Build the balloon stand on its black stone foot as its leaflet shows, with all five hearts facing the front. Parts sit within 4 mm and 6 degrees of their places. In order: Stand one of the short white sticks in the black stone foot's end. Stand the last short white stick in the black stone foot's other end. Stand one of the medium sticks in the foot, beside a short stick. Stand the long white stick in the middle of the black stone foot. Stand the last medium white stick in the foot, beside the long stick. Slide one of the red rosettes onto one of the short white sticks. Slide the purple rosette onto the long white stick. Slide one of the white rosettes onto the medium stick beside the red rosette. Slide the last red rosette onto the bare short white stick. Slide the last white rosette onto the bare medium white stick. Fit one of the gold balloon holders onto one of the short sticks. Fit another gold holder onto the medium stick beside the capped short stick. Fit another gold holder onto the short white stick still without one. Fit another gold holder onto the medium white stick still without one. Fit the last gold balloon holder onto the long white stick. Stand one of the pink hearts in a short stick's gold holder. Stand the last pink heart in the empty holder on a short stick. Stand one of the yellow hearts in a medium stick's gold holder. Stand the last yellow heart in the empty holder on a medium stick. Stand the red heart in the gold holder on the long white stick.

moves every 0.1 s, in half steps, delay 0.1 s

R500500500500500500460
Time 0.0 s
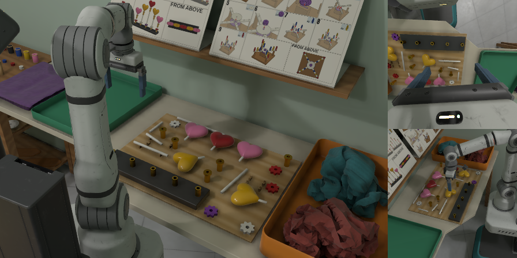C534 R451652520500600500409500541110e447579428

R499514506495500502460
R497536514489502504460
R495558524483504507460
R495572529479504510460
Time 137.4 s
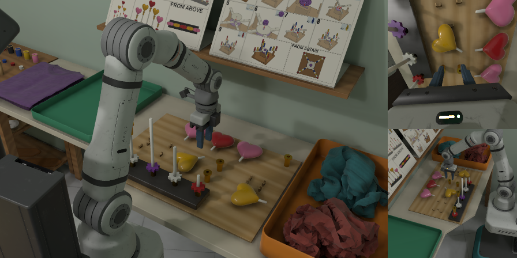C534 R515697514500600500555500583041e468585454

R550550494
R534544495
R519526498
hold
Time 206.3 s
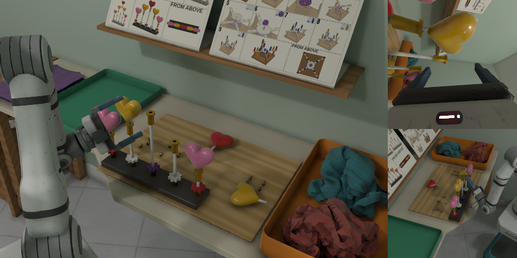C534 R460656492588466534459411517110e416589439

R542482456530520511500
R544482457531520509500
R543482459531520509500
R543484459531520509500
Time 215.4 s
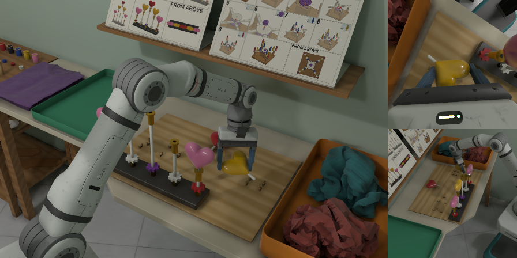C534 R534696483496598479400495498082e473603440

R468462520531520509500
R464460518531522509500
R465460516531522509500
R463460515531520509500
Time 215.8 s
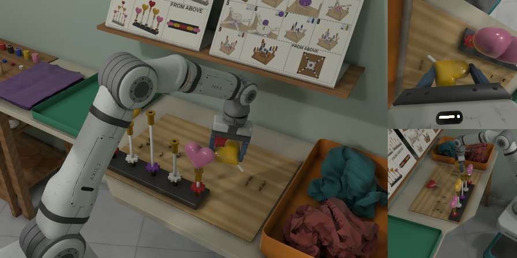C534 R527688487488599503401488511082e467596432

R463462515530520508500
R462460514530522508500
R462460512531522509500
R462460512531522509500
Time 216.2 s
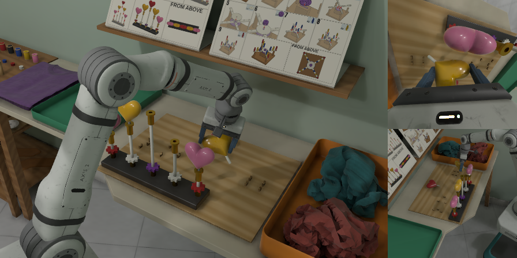C534 R519680491485595527405478523082e460590424

R462460512529522510500
R463460511529520510500
R463460511530520508500
R463460511530522508500
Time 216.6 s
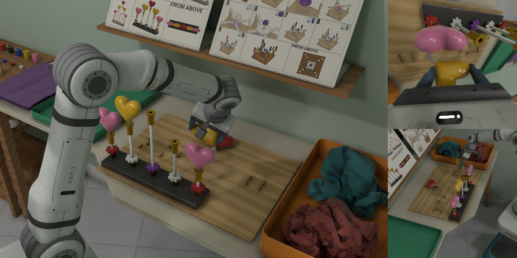C534 R511671493485585550411466531082e451585416

R462458508529522510500
R463460506529522510500
R464462504530522508500
R461462503530522508500
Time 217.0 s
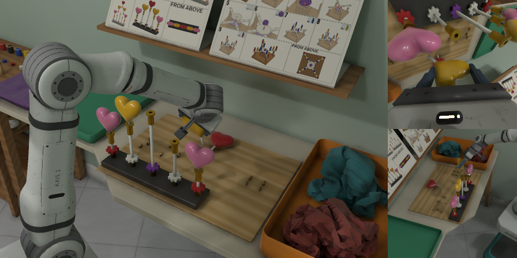C534 R504664495489574567418455536082e441581408

R461464498529524510500
R461468494529524510500
R461472489529522510500
R462476486526522511500
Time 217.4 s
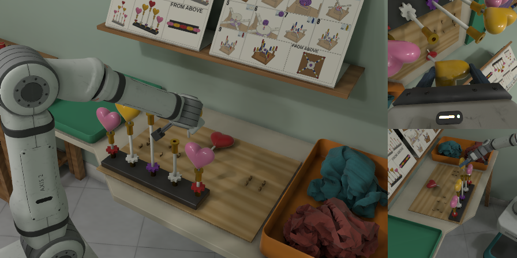C534 R495655494499555584430440538082e429579400

R467484486522520509500
R473500487517516506500
R481512488513510506500
R492512494507506504500
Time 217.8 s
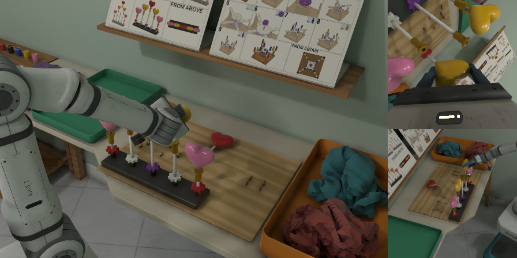C534 R488653491508542591439430537082e419580393

hold
hold
hold
R500502500
R498506499500502500500
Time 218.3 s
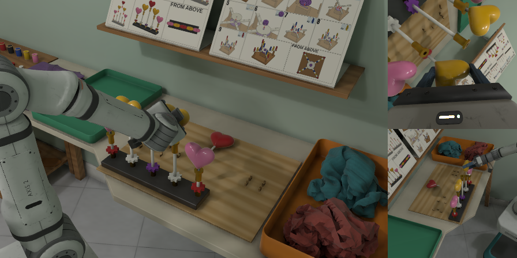C534 R487655491509540591440429537082e419580393

R498510499
R500510500
R502510501498500499500
R500510500
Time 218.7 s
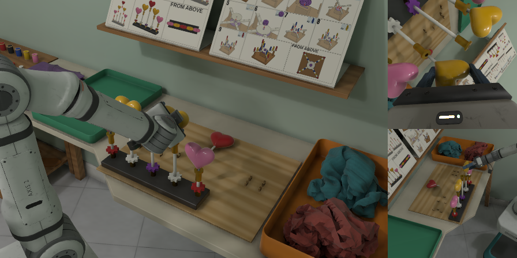C534 R487656491510540591440429537082e420580393

R498510499
R500512500
R500512500
R500512500
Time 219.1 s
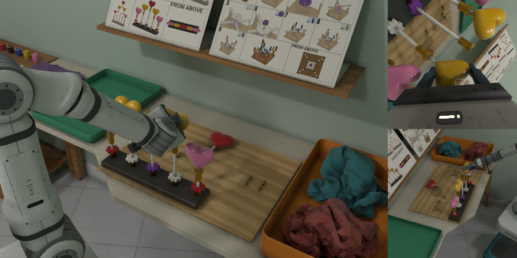C534 R487659491510540591440429538082e421579394

R500510500
R502510501
R502510501
R500508500
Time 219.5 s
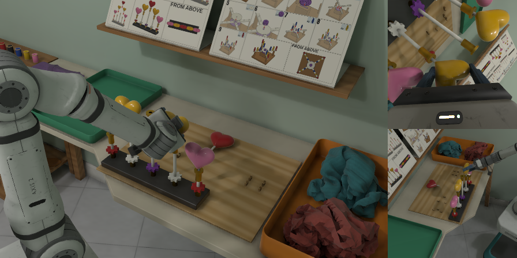C534 R487661491510540591440429538082e422579395

hold
hold
R500500500500500500513
hold
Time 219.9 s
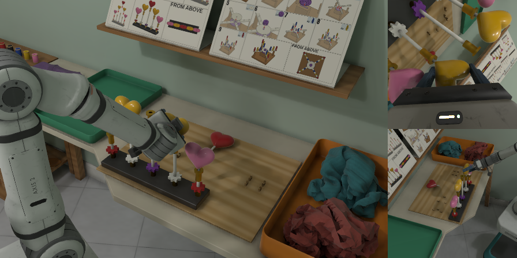C534 R487662491510540591440429538082e423579396

hold
hold
hold
hold
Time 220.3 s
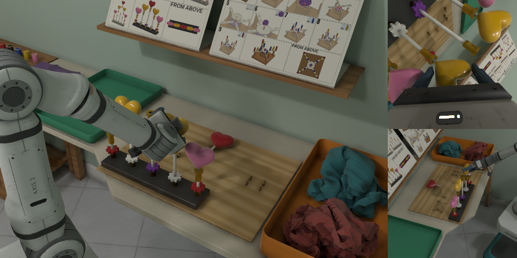C534 R487662491510540591440429538095e423579396

hold
R500492487
R504482475500502500500
R521474484498510495500
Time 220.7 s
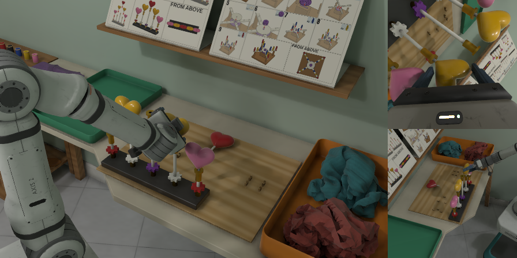C534 R488661489510540591440429538095e422579395

R544468506496518489500
R559464530494524486500
R563458543493528483500
R563456556490532484500
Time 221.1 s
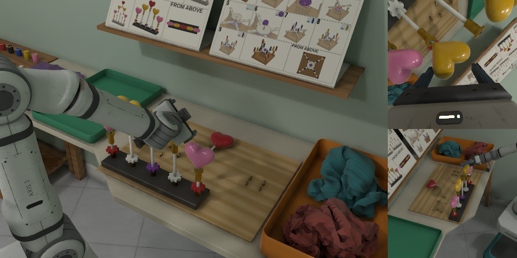C534 R497654492526542587441436548095e419580393

R561460566488532487500
R552472580485530490500
R543488589480528495500
R535510591478524500500
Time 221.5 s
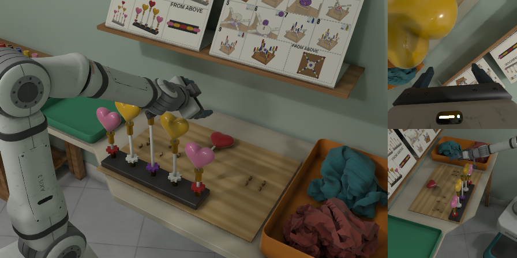C534 R508647505546545577447445564095e425579398

R532530588477520502500
R531550581477516502500
R529566572476512504500
R525578562477508506500
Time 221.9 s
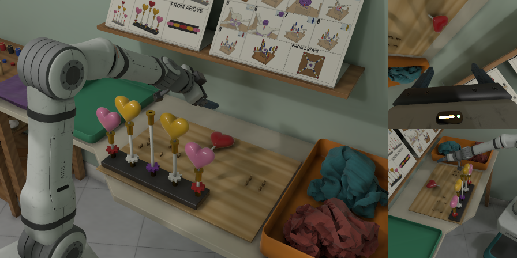C534 R516655525556559558460458581095e437582416

R521588551479506507500
R518594545479504507500
R516594539478504509500
R512590533478502509500
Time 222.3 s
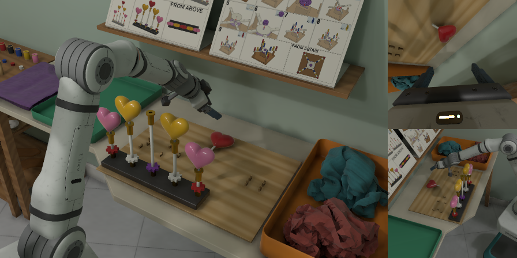C534 R521674536555571544465471589095e446590435

R511582528481502506500
R507570521486502506500
R505556516488500505500
R503530508492500503500
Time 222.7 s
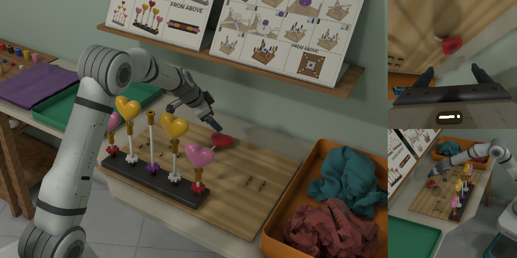C534 R523691542551579534468481593095e453599449

hold
R501500498
R501500498
hold
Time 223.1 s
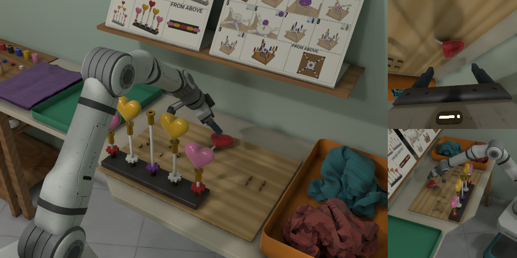C534 R523694542551580532468483593095e454601452

hold
R500494500
R500482500e500482500
R500464500e500464500
R500452500e499454497
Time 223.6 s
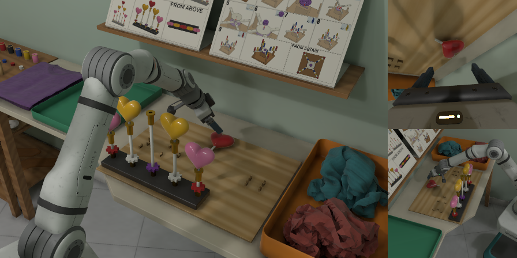C534 R523692542551580532468483593095e454600452

R500448500e498454495
R500452500e499456497
R500456500e501456498
R500464500e502458501
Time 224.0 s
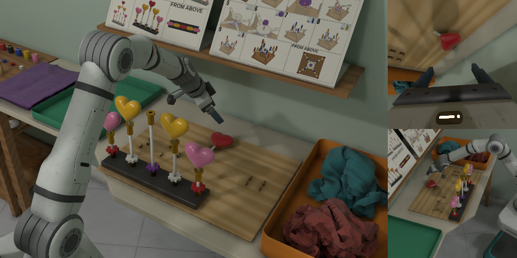C534 R523681542551580532468483593095e454590452

R500474500e503466504
hold
hold
hold
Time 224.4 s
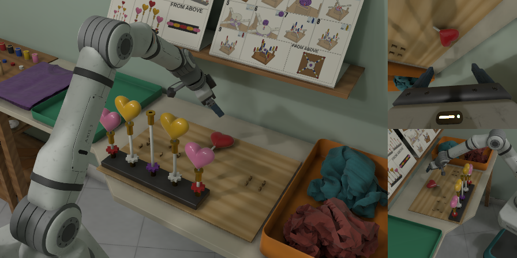C534 R523676542551580532468483593095e454584452

hold
hold
R504520504496502503500
R508542511494504504500
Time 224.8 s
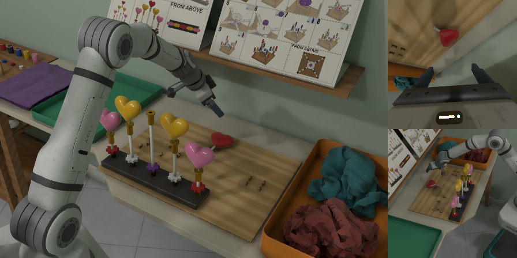C534 R523676542551580532468483593095e454584452

R512558517489506504500
R511564519488506505500
R511574519486506506500
R513582520485508508500
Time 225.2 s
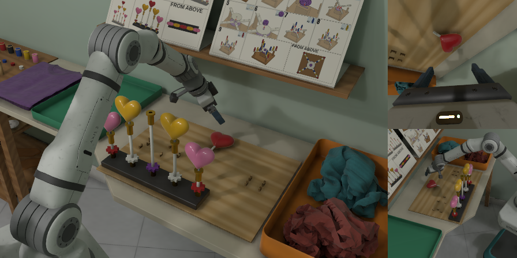C534 R525687546549584524472489595095e458592460

R513580520486508506500
R510572516488506505500
R505560512491504504500
R504550506
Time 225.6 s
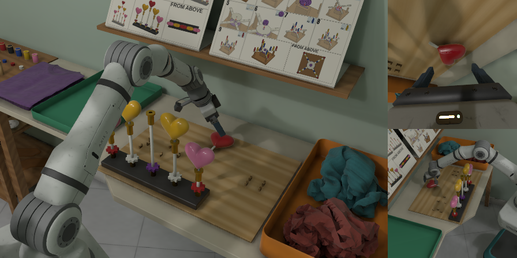C534 R528704549546588513478498598095e463606471

R503530504497500501500
hold
hold
hold
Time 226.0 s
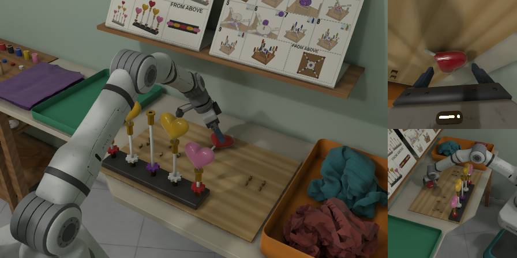C534 R529711551545589510479500598095e464612474

hold
R498514499
R498528499
R500536500
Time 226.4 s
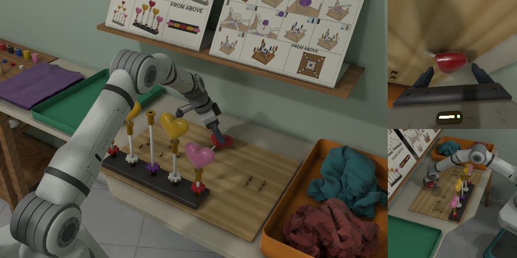C534 R528713550545589510479500598095e465612474

R500532500
R500522500
R498514499
R500506500
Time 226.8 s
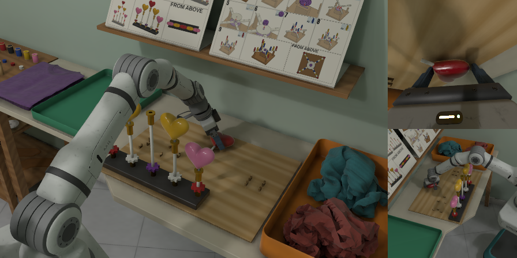C534 R528719551545589510479500598095e465616476

hold
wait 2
R498500499500500500460
R498500499500500500460
R500498500500500500460
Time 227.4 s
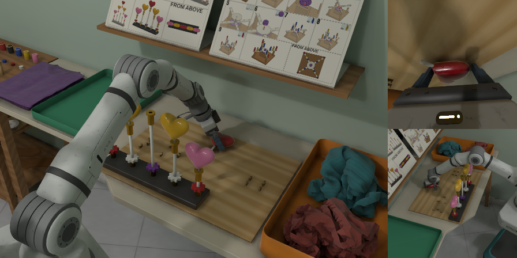C534 R528720550545589510479500598095e465616476

R500498500500500500460
R500500500500500500490
R500500500500500500490
R500500500500500500490
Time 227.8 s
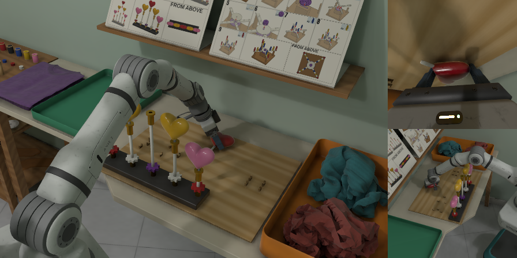C534 R528720550545589510479500598082e465616476

hold
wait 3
R498474499503502499500
R495448497504502497500
R486430493507502495500
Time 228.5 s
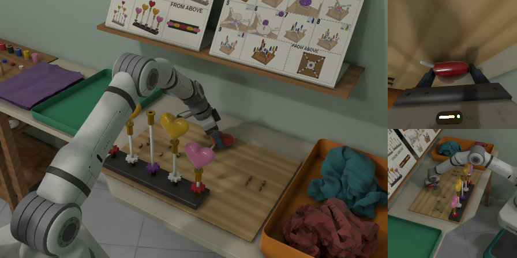C534 R528716550545589510480499598082e465615476

R478424491511502492500
R469414487513504487500
R462406481517506484500
R457402478520504483500
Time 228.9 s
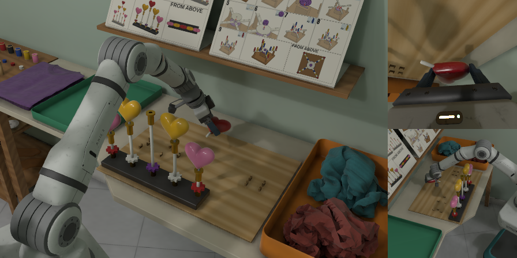C534 R523699548552584517481492598082e459602469

R458404477521504484500
R456406476521504484500
R456406476521504484500
R455406473522504482500
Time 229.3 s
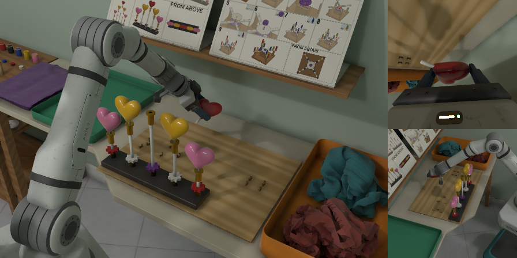C534 R513679543562573528482479596082e449586457

R456406471522504482500
R455408469525504481500
R456408467525504481500
R454408466527502482500
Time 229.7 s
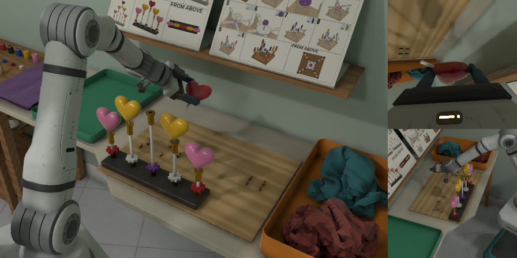C534 R504659537572558538480464591082e439574443

R455408464528500480500
R457410461529500479500
R455410460530500479500
R458414459530498479500
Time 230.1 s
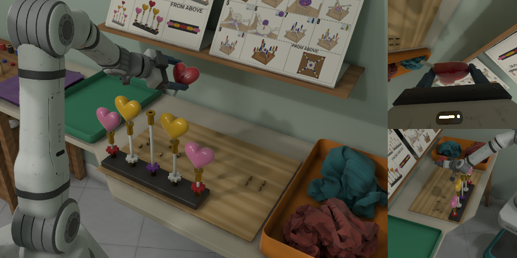C534 R494639529579538548474449582082e431567427

R459416457530498479500
R461420458530498479500
R462422459530498479500
R463424457530496479500
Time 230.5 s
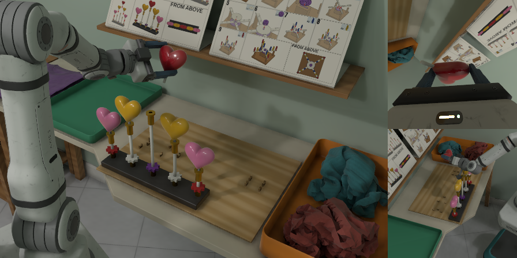C534 R486624521582517555466438571082e427563411

R463426457530496479500
R464426455530496479500
R468430457530494479500
R471436459528494480500
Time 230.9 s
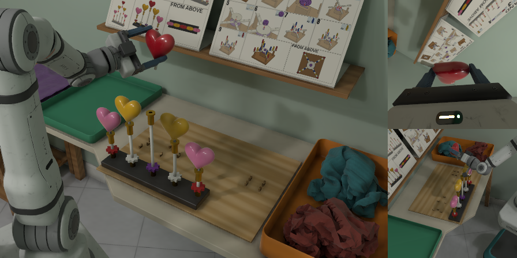C534 R477606510580489558452429552082e425562399

R474444462526496484500
R475452470522496487500
R480462477517496488500
R489478486
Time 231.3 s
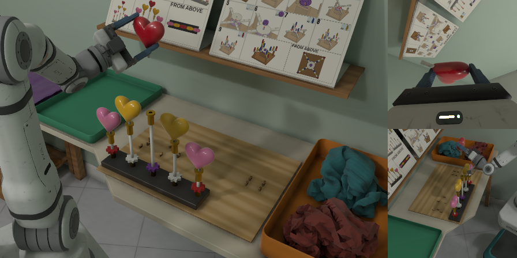C534 R471594503576470558443427537082e425562391

R498492495504500497500
hold
hold
R500500500
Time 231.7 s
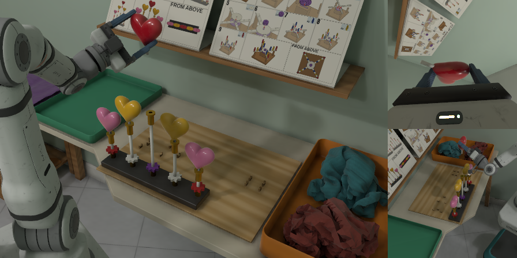C534 R470593501575467557441427535082e425562389

hold
R500502500
R500512500e499512502
R500524500e500526500
R500536500e500538500
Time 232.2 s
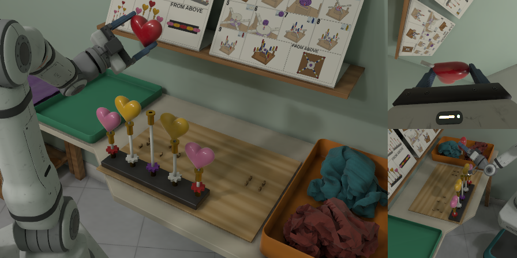C534 R470595501575467557441427535082e425563390

R500546500e500540504
R500554500e500540509
R500548500e499540506
R500538500e500540500
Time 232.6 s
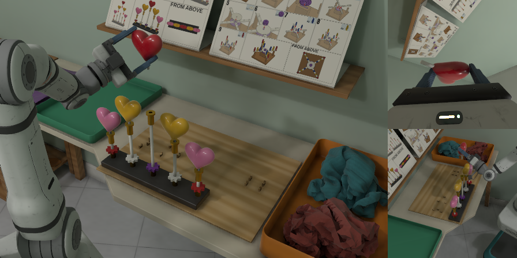C534 R470603501575467557441427535082e425571391

R500536500e501540498
R500540500e500542500
R500542500e500542500
R500540500e501542498
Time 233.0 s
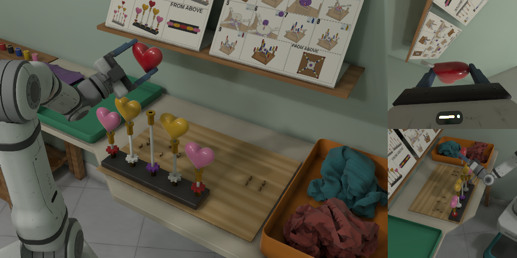C534 R470613501575467557441427535082e425580391

R500542500e500542500
R500540500e500542500
R500538500e501542498
R500540500e500542500
